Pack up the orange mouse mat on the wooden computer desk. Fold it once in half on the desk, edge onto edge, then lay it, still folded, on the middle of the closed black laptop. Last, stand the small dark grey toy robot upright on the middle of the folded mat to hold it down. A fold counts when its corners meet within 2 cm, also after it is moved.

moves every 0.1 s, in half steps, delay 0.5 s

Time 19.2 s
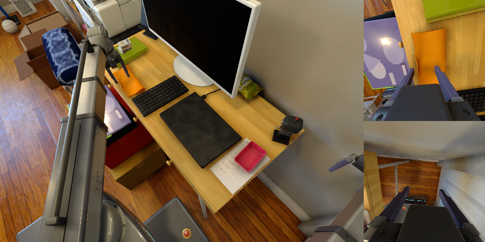C559 R625673288500600500561500421080e605610272 L416673414504600503584496554055e417610387

R500508498 L500506500
R500508498 L500508500
R500508500 L500508498
R500510500 L500508498
R500510500 L500508498
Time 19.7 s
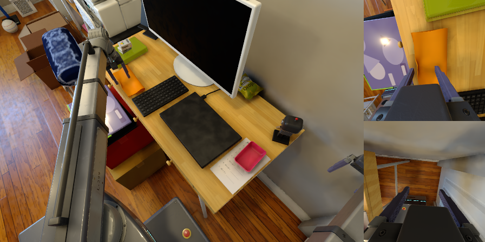C559 R625675288500600500562500421080e605612272 L416675414504600503584496554055e417612387

R500510498 L500508500
R500510498 L500508498
R500510498 L500508498
R500508498 L500508498
R500508498 L500506500
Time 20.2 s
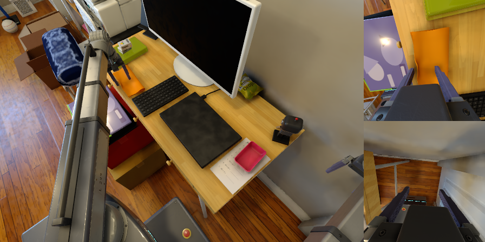C559 R625678288500600500561500421080e605615272 L416678414504600503584496554055e417615387

R502508500 L500506500
R500498500e500498500 L500496498e500498500
hold
hold
L500498498
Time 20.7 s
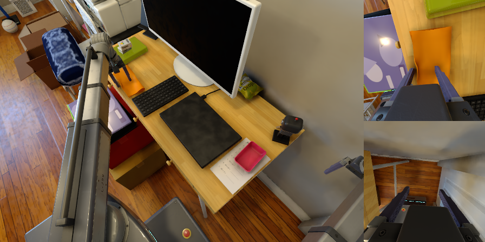C559 R625680288500600500561500421080e605617272 L416680414504600503584496554055e417617387

hold
hold
hold
R500500498 L500500500
hold
hold
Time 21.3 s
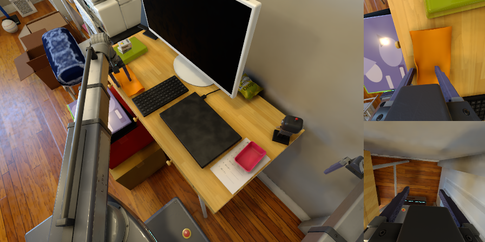C559 R625680288500600500561500421080e605618272 L416680414504600503584495554055e417618387

hold
L504500501500500500489
L509500504500500500478
L513500507
L517500509500500500467
L516498511500500498500
L515498509501500496490
L513498509503500496490
L509498506503500496490
L507498505503500496490
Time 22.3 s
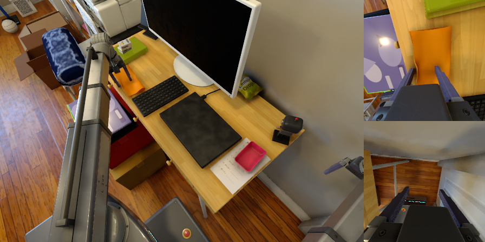C559 R625680288500600500562500421080e605618272 L417680414504600503584495554055e418618388

L506498503503500496490
L504498501503500496490
L504498501502500498490
L502498500500500500491
L500498498500500500490
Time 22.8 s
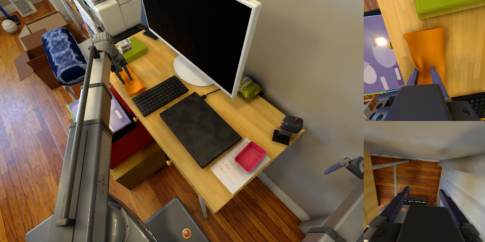C559 R625680288500600500561500421080e605618272 L420680416507600505584491554034e419618389

L498498498500500500490
L498498498500500500490
L500498500500500500492
L500498500500500500492
L500498498500500500492
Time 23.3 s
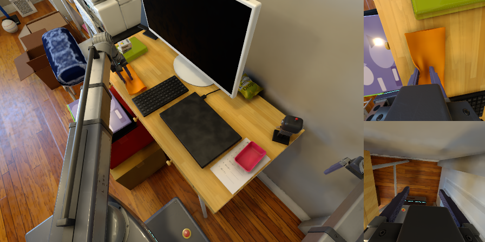C559 R625680288500600500561500421080e605618272 L421680417509599506583489554026e419618388

L500498498500500500495
L502498500500500500495
hold
L502498500
hold
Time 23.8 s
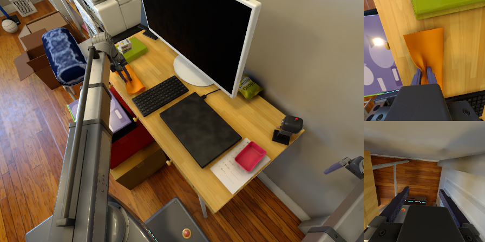C559 R625680288500600500562500421080e605618272 L421680417509599506583489554010e419618388

hold
R500496500 L500494500
R500484500e500486500 L500484500e502486502
R500468500e500470500 L502468500e502470502
R500452498e500458500 L502450498e500458500
R500440498e500450500 L500438498e498450500
R500436498e500450500 L500434498e498450500
R500438500e500450500 L500436498e498450500
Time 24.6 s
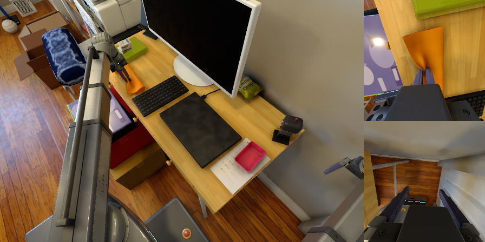C559 R625680288500600500561500421080e605618272 L421680417509599506583489554006e418618388

R500436500e500452500 L500434498e500452500
R500438498e500452500 L500436498e500452502
R500438498e500452500 L500436500e500452502
R500438498e500452500 L500438500e500452502
R500448498e500452500 L500446498e502452502
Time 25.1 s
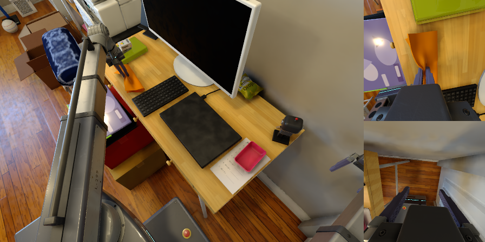C559 R625670288500600500562500421080e605608272 L421670417510599506583488554006e418608388

R500462498e500464500 L500460498e502464502
L500480498
hold
hold
hold
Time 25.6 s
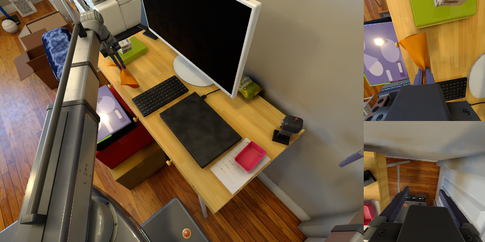C559 R625658288500600500561500421080e605595272 L421658417510599507583488554006e418595388

hold
hold
hold
hold
hold
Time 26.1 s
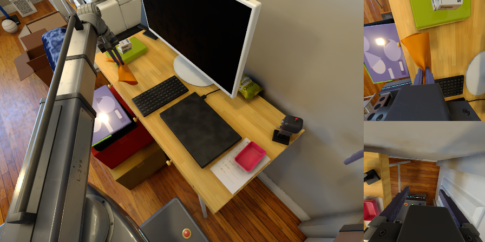C559 R625653288500600500561500421080e605591272 L421653417509599506583489554006e419591388

hold
hold
hold
hold
hold
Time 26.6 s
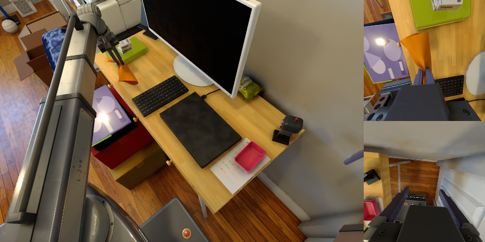C559 R625653288500600500561500421080e605591272 L421653417509599506583489554006e419591388

L520496479503500494500
L545492458509500487500
L567488436512500482500
L582486426514498480500
L588484423512498480500
L590484424512498482500
L589486428509498485500
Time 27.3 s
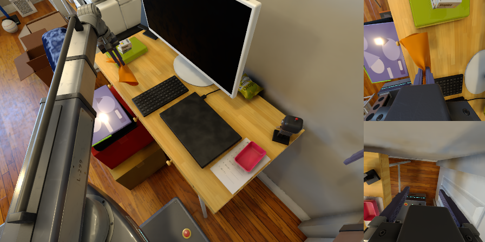C559 R625653288500600500561500421080e605591272 L423653415512599507583486554006e419591387

L594488426509500487500
L593488430506500489500
L593490430505498493500
L595492433503498494500
L598494435
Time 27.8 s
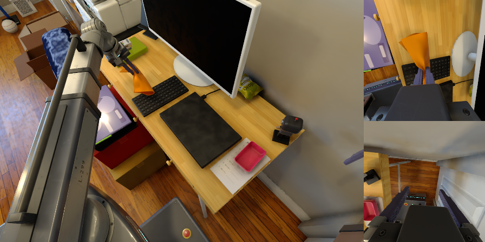C559 R625653288500600500561500421080e605591272 L444650397526595518579468553006e428591364

L598496437
R500498500 L597496439500498498500
L598496437
L599496440
L601498442498500500500
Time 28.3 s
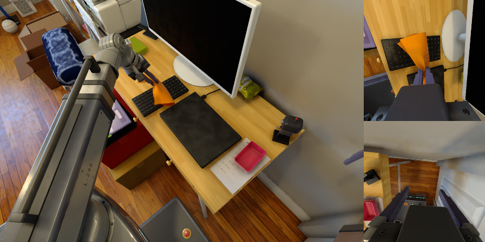C559 R625653288500600500561500421080e605591272 L467648380532592522576461552006e443591343

L602500446498498502500
L602498446
L598496448
L579494458501500496500
L559494471
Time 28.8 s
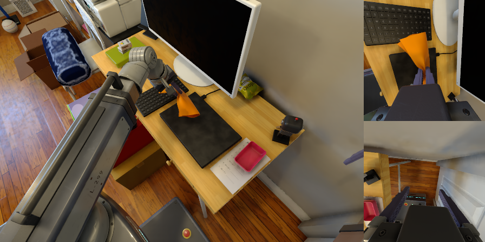C559 R625653288500600500561500421080e605591272 L491648366532592523575461553006e462591329

L532494484
L511496494500500498500
hold
hold
hold
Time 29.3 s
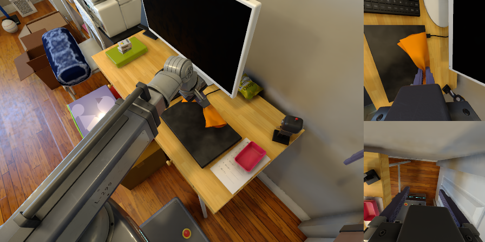C559 R625653288500600500562500421080e605591272 L514649354531592523575461554006e480591319

hold
hold
L498496502
hold
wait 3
L500498498
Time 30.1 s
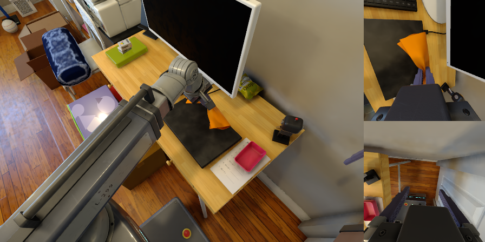C559 R625653288500600500561500421080e605591272 L517648353532592523575461554006e483591318

R500508500e500510500 L500508498e502510498
R500524500e500526500 L500524500e500526498
R500544500e500542500 L500542500e502542500
R500554500e500548500 L500552500e504548503
R500556498e500550500 L500554500e504550501
R500550498e500548500 L500548500e500548498
R500536498e500538500 L500536500e497538495
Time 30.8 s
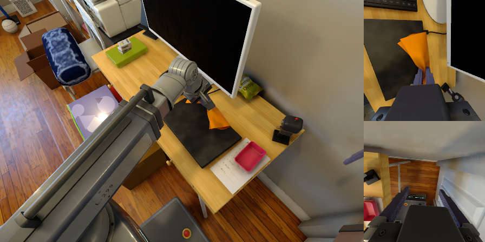C559 R625654288500600500561500421080e605591272 L516649353532592523575461554006e483591318

R500518500
hold
hold
hold
hold
